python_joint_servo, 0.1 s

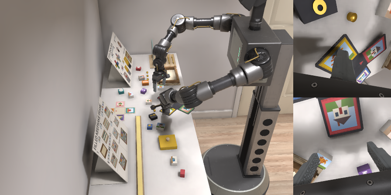R joints 88 17 -121 79 -59 3 11, 568 -194 76, 1 -1 -100, 62 79 0, 95. L joints 71 16 -112 75 -28 7 -29, 536 1 25, 1 -59 -81, 2 -81 59, 0. Torso joints 827. Base. Camera 604 1580 1321, 3 -80 -60, -100 -2 -2
right.servo_j([1.528, 0.302, -2.110, 1.372, -1.027, 0.053, 0.195])
right.gripper.move(0.095)
left.servo_j([1.243, 0.272, -1.960, 1.317, -0.484, 0.121, -0.507])
left.gripper.move(0.000)
torso.move(0.827)
base.move(0.000, 0.000, 0.000)

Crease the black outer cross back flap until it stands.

right.servo_j([1.527, 0.303, -2.108, 1.367, -1.028, 0.063, 0.192])
base.move(0.000, 0.000, -0.001)
